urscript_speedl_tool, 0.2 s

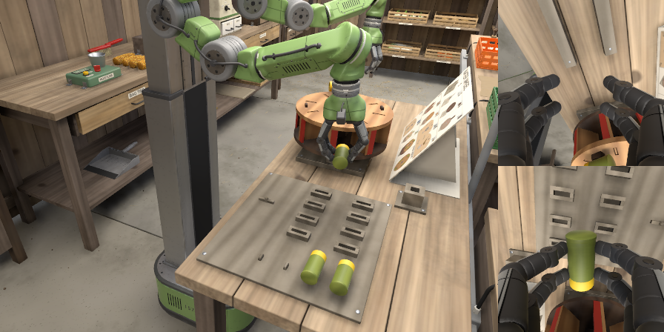R 228 433 785, 8 100 -3, -96 8 28, 27, tips 18 -21 146, 18 22 146, -18 22 146, -18 -21 146. L 434 407 1407, -9 99 -10, 70 0 -72, 50, tips 18 33 147, 18 -33 147, -18 -33 146, -18 33 147. Base. Camera 1414, 1 52 86, 100 -1 0

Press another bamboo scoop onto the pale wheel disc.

speedl(in_tool([-0.214, -0.070, -0.042, -0.02, -0.02, -0.14]), a=5) # right
rq_move(232) # right
set_thumb([0.000, 0.000, 0.000]) # right
set_index([0.000, 0.000, 0.000]) # right
set_middle([0.000, 0.000, 0.000]) # right
set_ring([0.000, 0.000, 0.000]) # right
speedl(in_tool([0.002, 0.000, -0.001, 0.00, 0.00, 0.00]), a=5) # left
rq_move(153) # left
set_thumb([0.000, 0.000, 0.000]) # left
set_index([0.000, 0.000, 0.000]) # left
set_middle([0.000, 0.000, 0.000]) # left
set_ring([0.000, 0.000, 0.000]) # left
set_base([0.000, 0.000, 0.00])
